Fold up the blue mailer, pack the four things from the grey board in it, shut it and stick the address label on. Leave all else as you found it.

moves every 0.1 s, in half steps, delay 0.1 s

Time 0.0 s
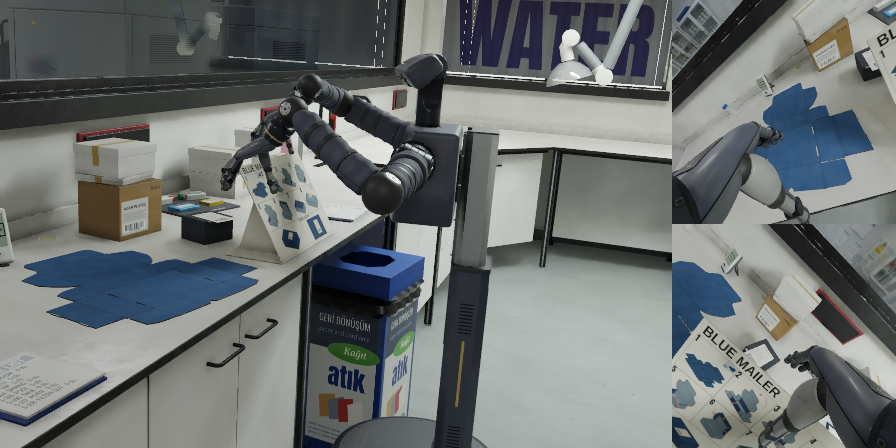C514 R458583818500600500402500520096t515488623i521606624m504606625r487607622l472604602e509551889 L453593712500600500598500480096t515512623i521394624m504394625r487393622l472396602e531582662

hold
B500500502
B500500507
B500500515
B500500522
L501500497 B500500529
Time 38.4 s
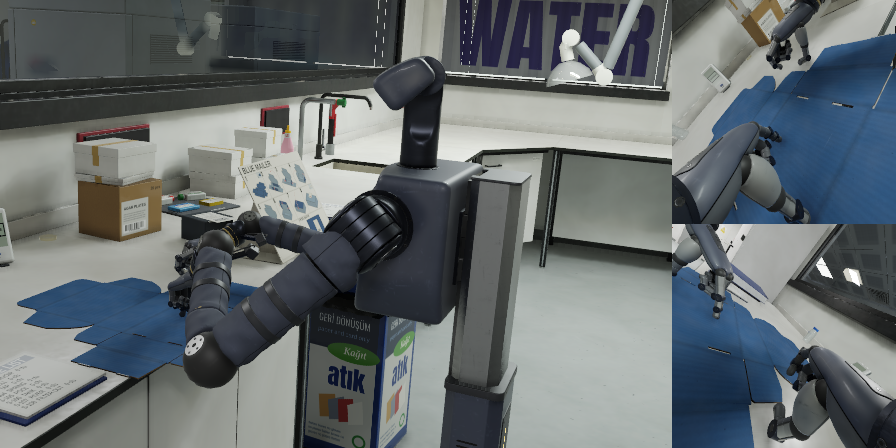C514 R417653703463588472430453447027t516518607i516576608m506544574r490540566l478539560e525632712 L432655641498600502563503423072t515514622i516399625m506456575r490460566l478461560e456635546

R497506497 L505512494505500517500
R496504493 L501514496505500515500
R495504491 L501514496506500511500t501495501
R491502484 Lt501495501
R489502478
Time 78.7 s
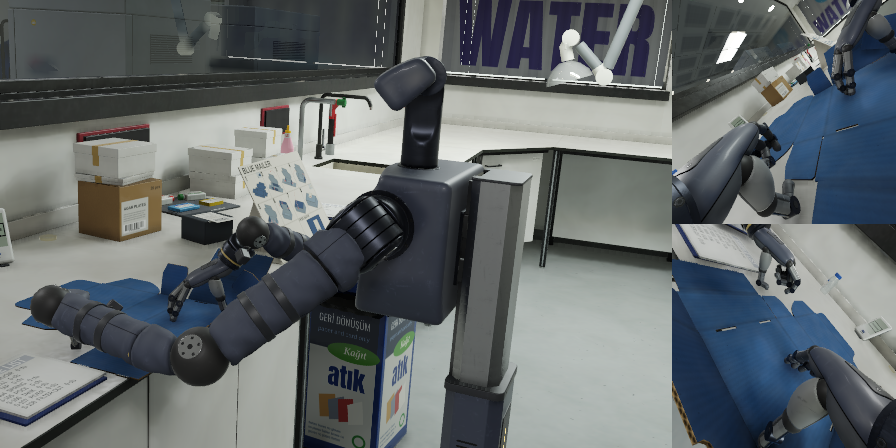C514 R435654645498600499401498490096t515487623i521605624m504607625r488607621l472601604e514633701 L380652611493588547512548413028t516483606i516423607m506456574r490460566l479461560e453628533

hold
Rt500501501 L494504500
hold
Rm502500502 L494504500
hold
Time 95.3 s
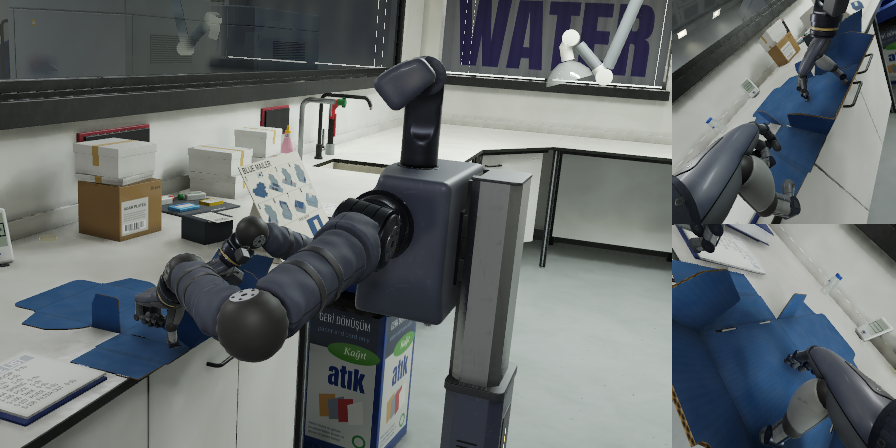C514 R434654645498600499401498490096t516491623i521605624m504606625r488607621l472604602e514633701 L427642585488598518552522417028t516483607i516423607m506456575r490460566l479461560e478594483

L488542487514466510500e534546493
L486542488514468512500
L484542490513474515500
L486540496513480515500
L485540500511482515500
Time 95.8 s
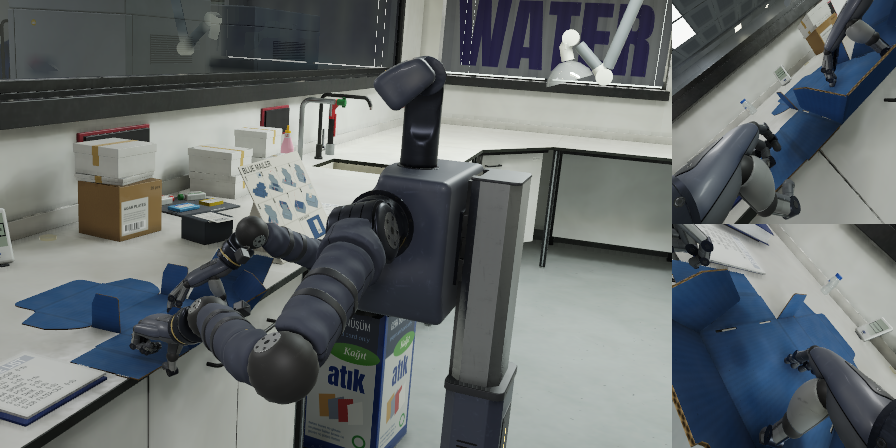C514 R434654645498600499401498490096t516491623i521605624m504606625r488607621l472604602e514633701 L423654581469592526570540441028t516483607i516423607m506456575r490460566l479461560e488608482

Rm500494502 L485536500511484515500
L492524501506490511500
L496510501501496504500
hold
hold
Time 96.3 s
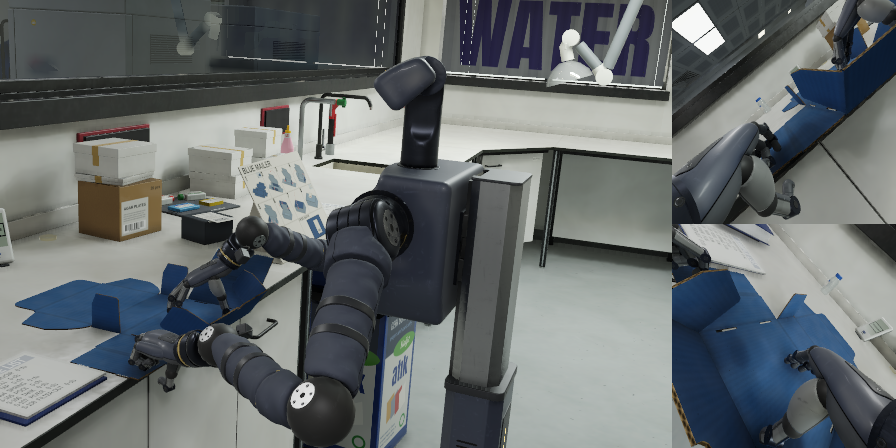C514 R434654645498600499401498490096t516492623i521605624m504607625r488607621l472604602e514633701 L421660581459587528572550451028t516483607i516423607m506456575r490460566l479461560e502626488

hold
hold
L499500503
hold
hold
L498500501
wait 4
L483502507
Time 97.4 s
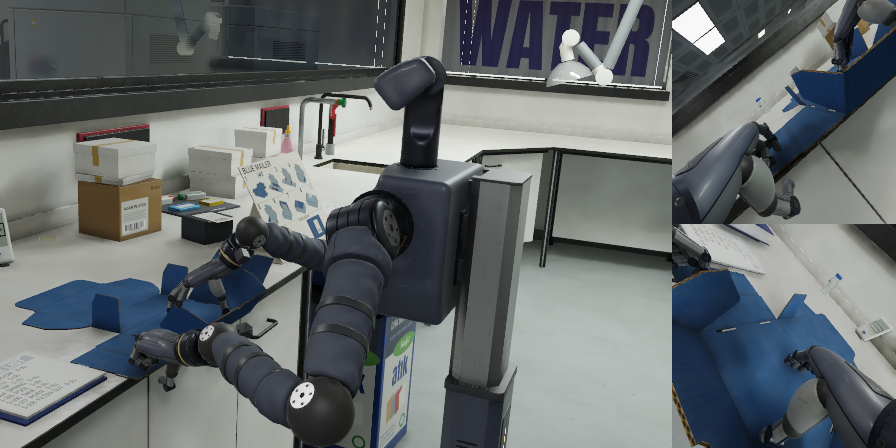C514 R434654645498600499401498490096t515492623i521605624m504606625r488607621l472604602e514633701 L421659581459587528572550451028t516483607i516423607m506456575r490460566l479461560e502626488

L469502514
L461502517
L462498514
Rt501501501 L474490504
L488482495
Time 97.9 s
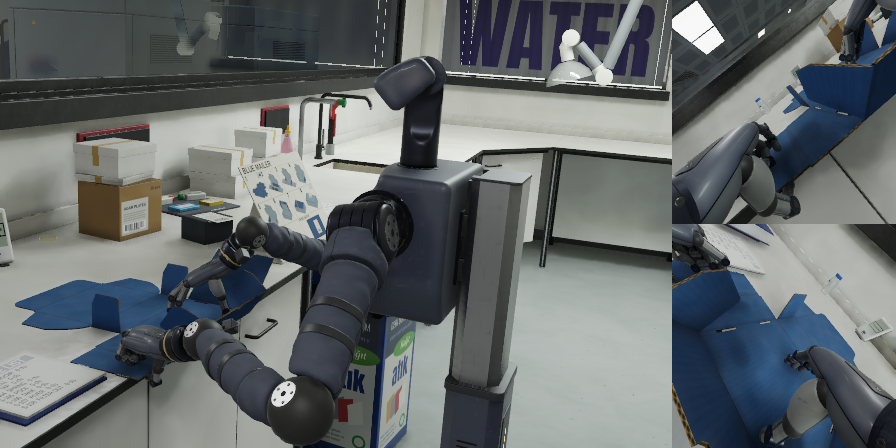C514 R434654645498600499401498490096t515491623i521605624m504606625r488607621l472604602e514633701 L414659585459587528572550451028t516483607i516423607m506456575r490460566l479461560e495628491

L495472491
Rt501501500 L495462491499502498500
Rt501500499 L497450497497516497500
Rm501494501 L498440507496528495500
Rt500501500 L504440520496536493500t500499500
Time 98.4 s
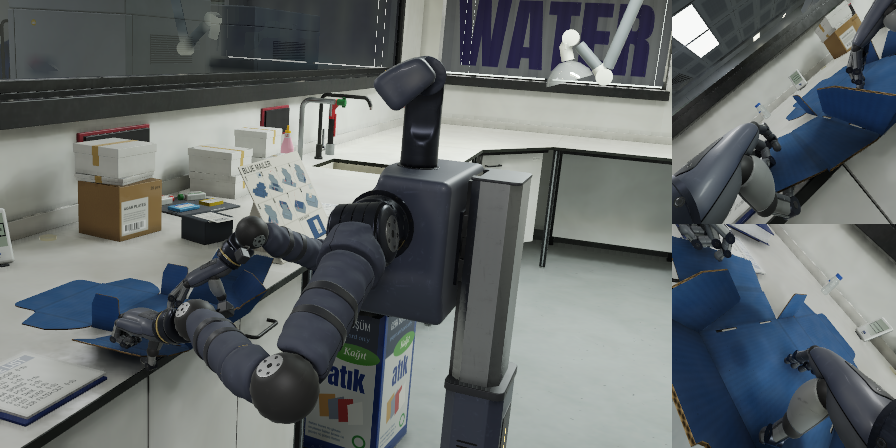C514 R434654645498600499401498490096t516492623i521605624m504606625r488607621l472604602e514633701 L413648583462588530568548445028t516483607i516423607m506456575r490460566l479461560e489617486

L512442530494538494500
L515444535494538494500t500499499e459434503
L518446545494540494500
Rm500494503 L523448553496540495500
L529450564499532496500
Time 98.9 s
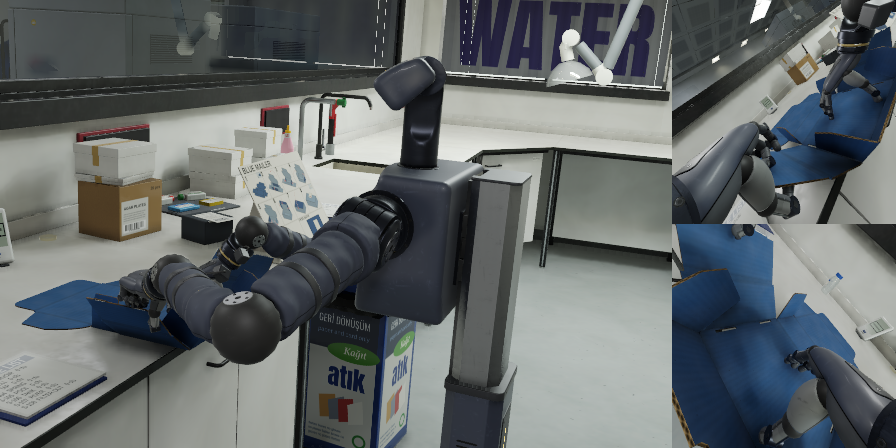C514 R434654645498600499401498490096t516491623i521605624m504607625r488607621l472604602e514633701 L418633593478591535546541421028t516483606i516423607m506456575r490460566l479461560e475596485

L531456570499522498500
L529466572500512500500
L526476569
L520486557t502499499m500501499
L513492542
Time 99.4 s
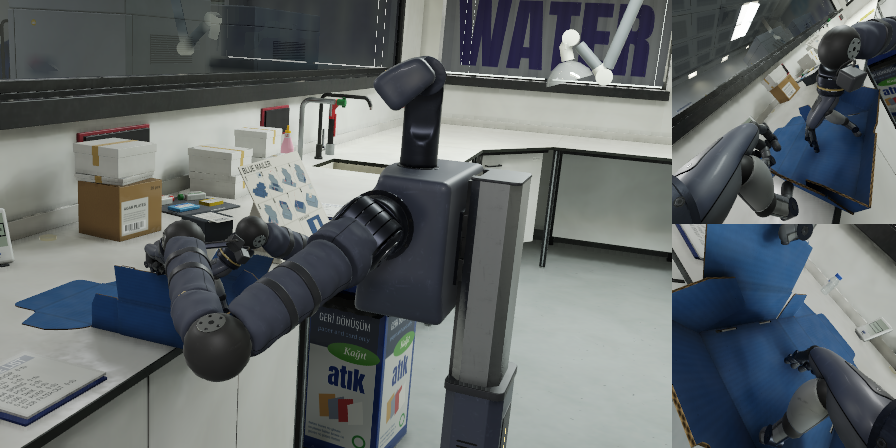C514 R434654645498600499401498490096t516492623i521605624m504606625r488607621l472604602e514633701 L427623611484592537534540415030t513484607i516423607m506456575r490460566l479461560e465608497

L505496523t504498498
L497498503t505497498
L484504469t506496497m500502498
L473512441
L469524428t505497497m500502498
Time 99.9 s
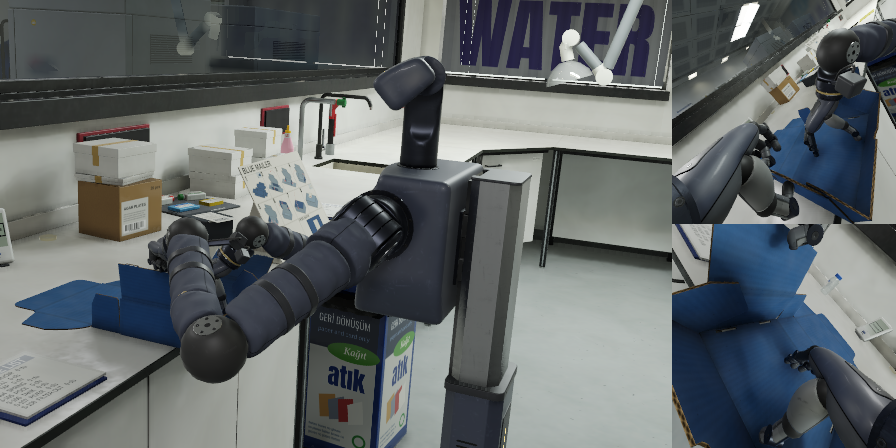C514 R434654645498600499401498490096t516492623i521605624m504606625r488607621l472604602e514633701 L426623610484591537534541415029t515483607i516423607m506456575r490460566l479461560e463610499

Rm501495501 L469534428501496497500
L469540436499484498500
L479538448497480499500
L516526459495498497500t500501499
L546502466492520496500t499502499
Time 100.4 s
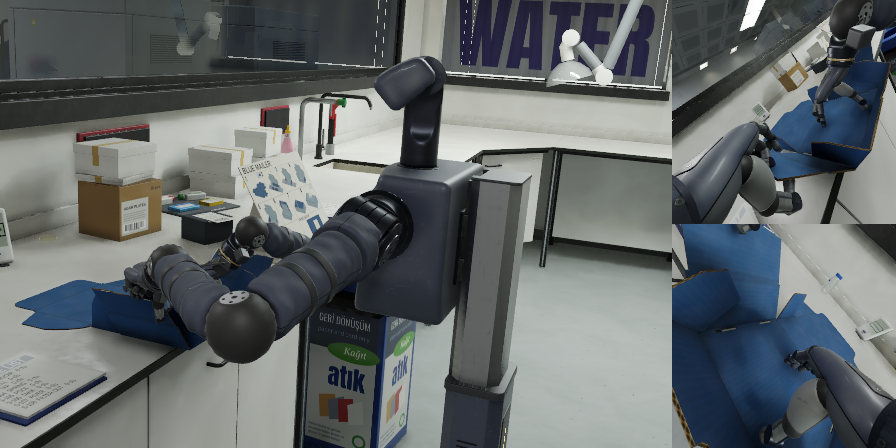C514 R434654645498600499401498490096t516492623i521605624m504606625r488607621l472604602e514633701 L420632593481592535542540418025t519480605i516423607m506458573r490460566l479461560e474596486

L542456480487528494500t499502500m500499501
Rm500495502 L525424492486528494500t498503501
L510444499491520497500t498502501m500499501
L501480502
hold
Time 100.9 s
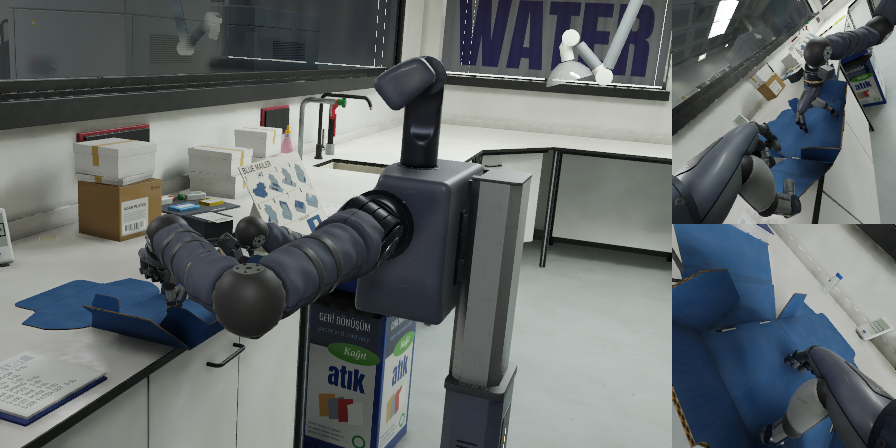C514 R434654645498600499401498490096t516492623i521605624m504607625r488607621l472604602e514633701 L429621588491595530526531408027t517482606i516423607m506457574r490460566l479461560e476585483

Rm500494503
hold
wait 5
Rm501494501
hold
hold
